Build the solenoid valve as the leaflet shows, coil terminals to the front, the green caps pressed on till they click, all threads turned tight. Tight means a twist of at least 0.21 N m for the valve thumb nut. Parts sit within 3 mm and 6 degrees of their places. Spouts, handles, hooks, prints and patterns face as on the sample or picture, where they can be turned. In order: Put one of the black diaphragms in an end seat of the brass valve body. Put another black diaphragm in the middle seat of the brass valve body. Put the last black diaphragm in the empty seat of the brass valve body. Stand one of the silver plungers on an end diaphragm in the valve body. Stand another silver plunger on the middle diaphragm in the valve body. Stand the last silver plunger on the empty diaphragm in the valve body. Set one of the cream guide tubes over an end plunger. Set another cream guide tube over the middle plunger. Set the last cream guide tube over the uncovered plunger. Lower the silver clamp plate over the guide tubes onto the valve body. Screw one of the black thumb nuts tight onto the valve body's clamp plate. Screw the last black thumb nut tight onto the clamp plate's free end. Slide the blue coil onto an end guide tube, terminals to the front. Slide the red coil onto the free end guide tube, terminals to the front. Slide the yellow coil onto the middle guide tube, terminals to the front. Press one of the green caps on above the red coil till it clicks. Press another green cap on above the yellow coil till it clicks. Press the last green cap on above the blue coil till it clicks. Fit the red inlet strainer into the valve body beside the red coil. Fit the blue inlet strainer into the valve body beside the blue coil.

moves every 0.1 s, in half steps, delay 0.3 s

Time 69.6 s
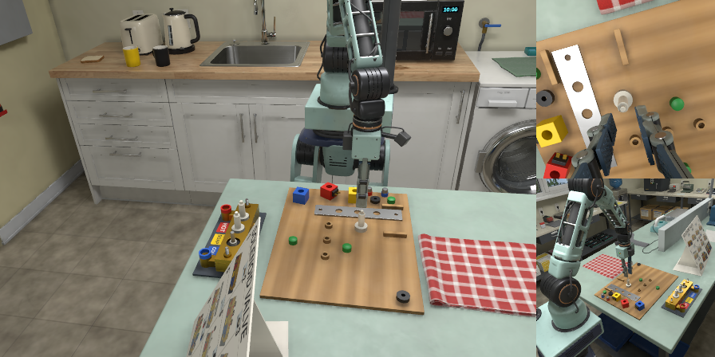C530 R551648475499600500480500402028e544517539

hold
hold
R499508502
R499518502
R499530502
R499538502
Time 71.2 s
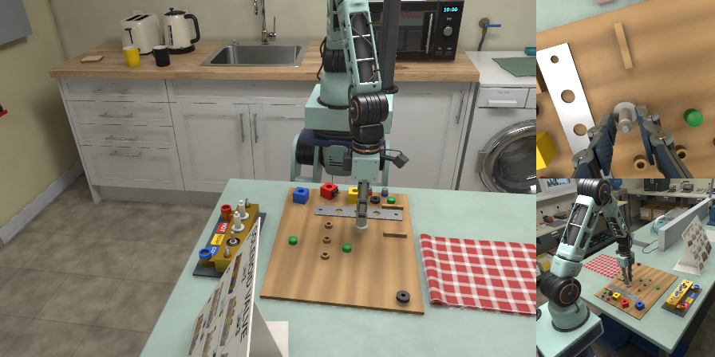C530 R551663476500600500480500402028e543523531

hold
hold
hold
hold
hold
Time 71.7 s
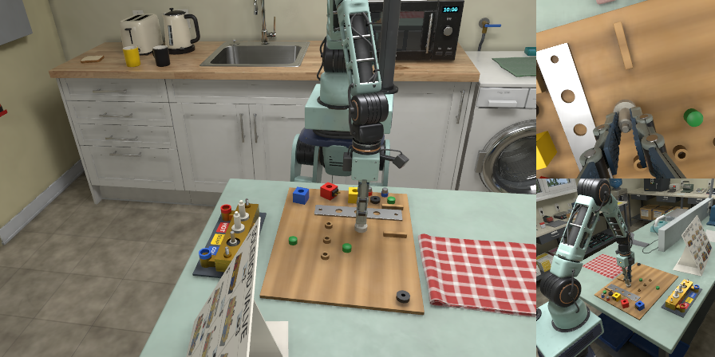C530 R551663476500600500480500402015e543523531

R500490500
R495478497
R474466486
R451462473
R429466462
R416470454
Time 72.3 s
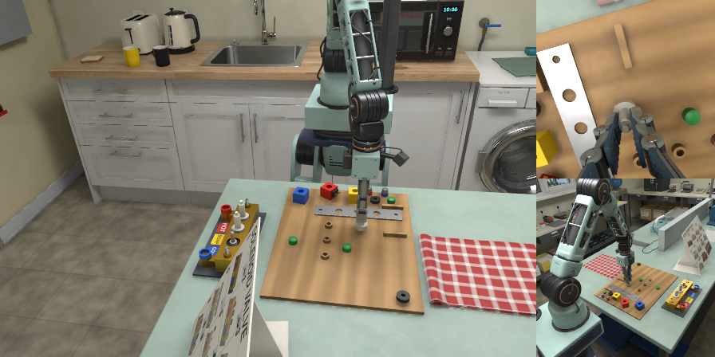C530 R551660475500600500480500402015e543522532

R409474454
R407476455
R404476461
R403476467
R398476473
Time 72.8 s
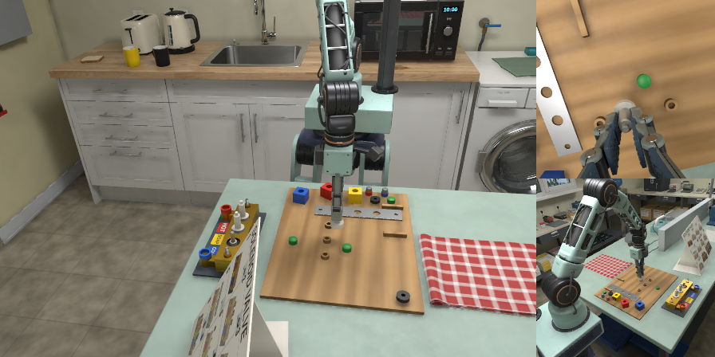C530 R532651465500600500480501402015e534524533

R397476480
R396476488
R396476496
R395476502
R398480504
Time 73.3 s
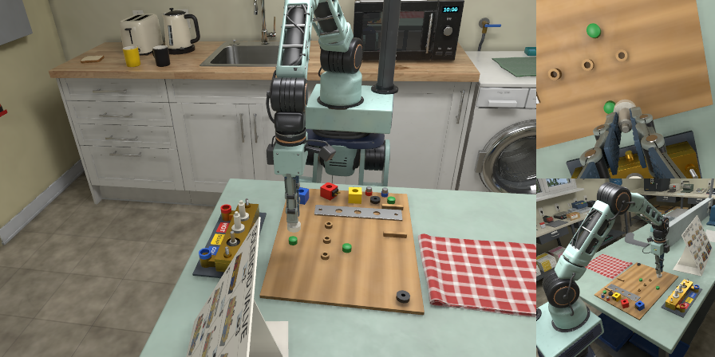C530 R505645456500600500480500402015e522530531

R410492504
R429506504
R456516503
R478520500
R494514498
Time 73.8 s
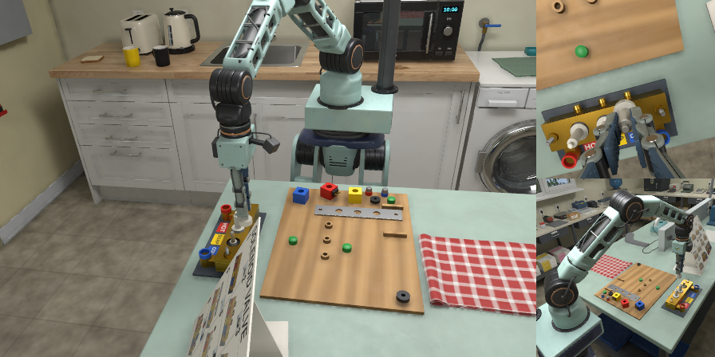C530 R480640456501600500480500402015e511536532

R500504500
R502500501
hold
hold
R500506500
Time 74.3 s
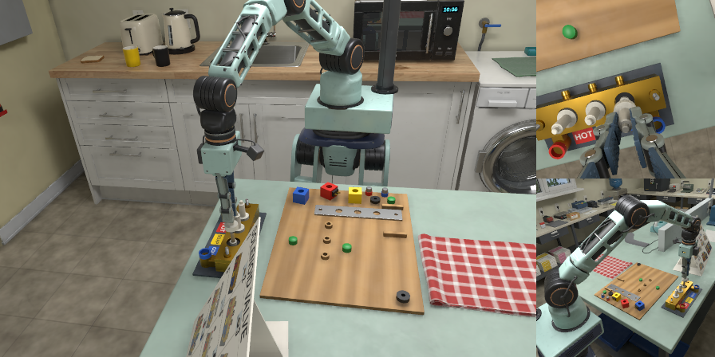C530 R472643457500600500480500402015e508540531

R500512500
R500516500
R500516500
R500520500
R498524499
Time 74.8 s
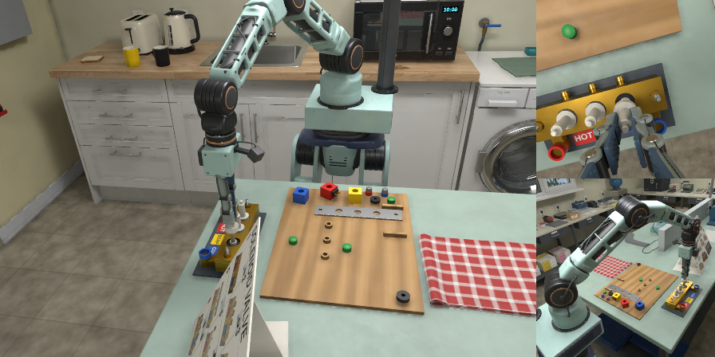C530 R472645457500600500480500402015e508540530

R498526499
R500528500
R500524500
R499518502
R500512500
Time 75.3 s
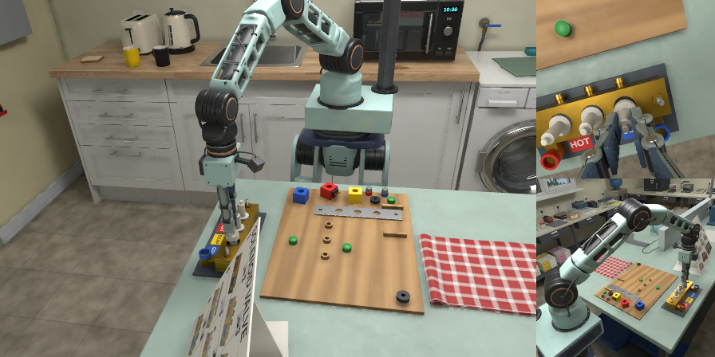C530 R471651457500600500480500402015e507543529

R500510500
R500508500
hold
hold
hold
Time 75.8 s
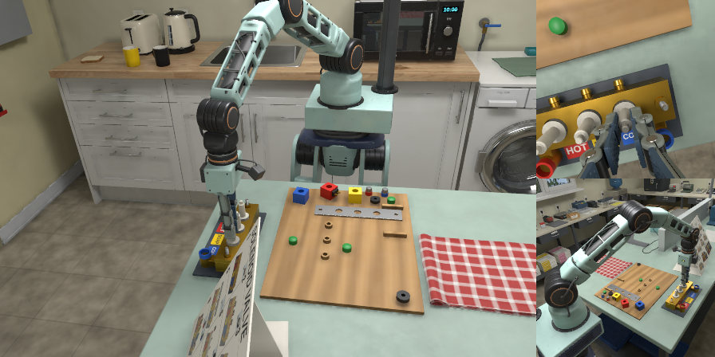C530 R471655457500600500480500402015e506545528

R500500500500500500510
R500500500500500500509
R500500500
hold
R500498500
R500490500
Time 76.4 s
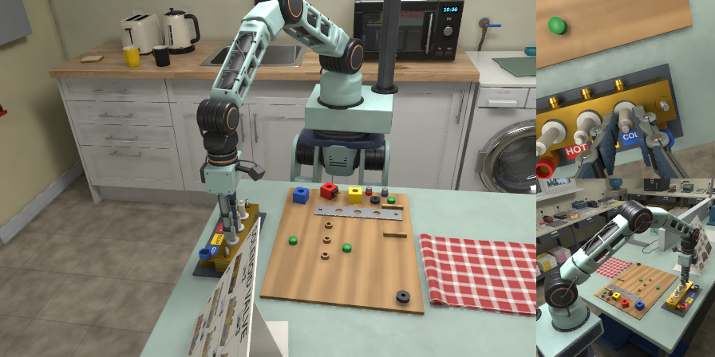C530 R471655457500600500480500402025e506545528

R500478500
R500462500
R503452502
R514452509
R530460517500500500532
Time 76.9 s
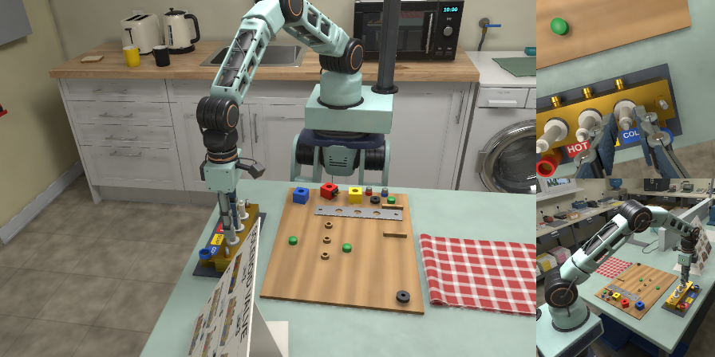C530 R471653457500600500480500402024e506544529

R554478530
R577496539
R589512547
R591518551
R591522551
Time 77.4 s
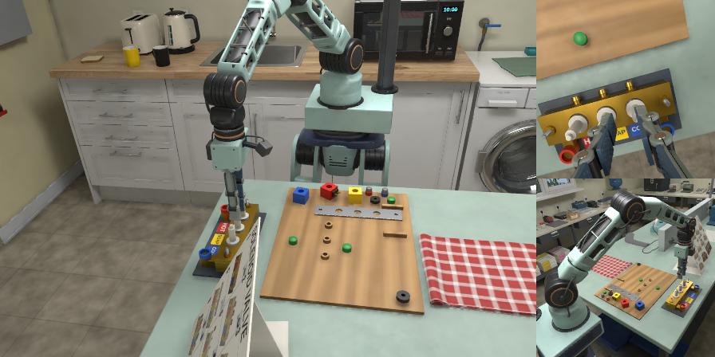C530 R478643461500600499480499402032e511534534

R591522551
R594522550
R592520549
R591520551
R591522551
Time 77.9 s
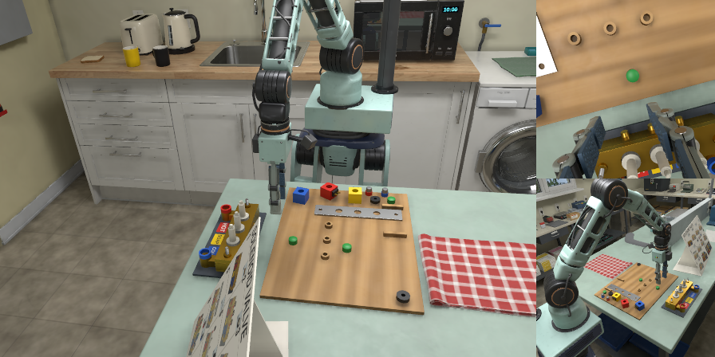C530 R502647474499600499480499402056e522522541

R593524552
R589526547
R576532541
R558538532
R533534519
